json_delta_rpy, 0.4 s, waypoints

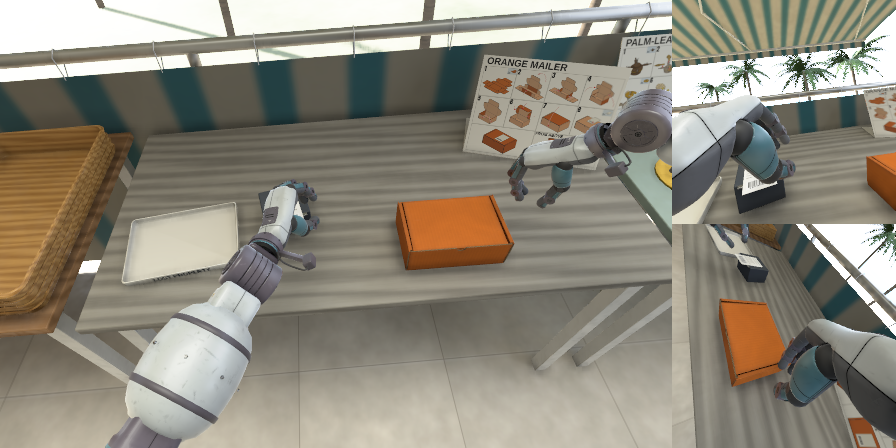R 715 -172 951, -6 -4 -100, 70 71 -7, 26, tips 21 35 153, 30 81 155, 6 81 154. L 733 324 950, 56 -44 -70, -82 -14 -56, 31, tips 21 -32 153, 30 -83 155, 6 -84 155. Base. Camera 167 278 1590, 63 -1 -78, -7 -100 -4

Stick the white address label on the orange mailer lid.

{"right": {"position": {"x": 18.5, "y": -6.8, "z": -2.1}, "rotation": {"roll": 1.6, "pitch": -1.8, "yaw": 17.3}, "thumb": {"thumb_x": 0.2, "thumb_y": 0.1, "thumb_z": 0.0}}, "left": {"position": {"x": -10.5, "y": 84.3, "z": 6.8}, "rotation": {"roll": 6.9, "pitch": -7.3, "yaw": 5.0}, "thumb": {"thumb_x": -0.1, "thumb_y": -0.5, "thumb_z": -0.1}, "index": {"index_x": 0.1, "index_y": 0.5, "index_z": 0.0}, "middle": {"middle_x": 0.5, "middle_y": 0.3, "middle_z": 0.0}}}
